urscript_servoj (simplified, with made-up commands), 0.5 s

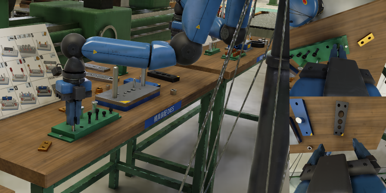R joints 34 -4 119 0 -111 -33, 356 -401 160, 7 -4 -100, -3 -100 4, 94. L joints 24 8 87 0 -95 120, 450 381 57, -1 0 -100, 59 81 0, 9. Torso joints 801. Base. Camera -127 1456 529, 30 -90 -30, -94 -33 7
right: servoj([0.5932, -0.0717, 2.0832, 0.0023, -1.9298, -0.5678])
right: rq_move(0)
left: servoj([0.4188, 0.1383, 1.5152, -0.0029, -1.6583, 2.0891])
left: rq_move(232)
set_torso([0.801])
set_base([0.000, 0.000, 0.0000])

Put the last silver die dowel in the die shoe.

left: servoj([0.3943, 0.1379, 1.6768, -0.0030, -1.8159, 2.0377])
left: rq_move(255)
set_base([0.000, 0.000, -0.0001])
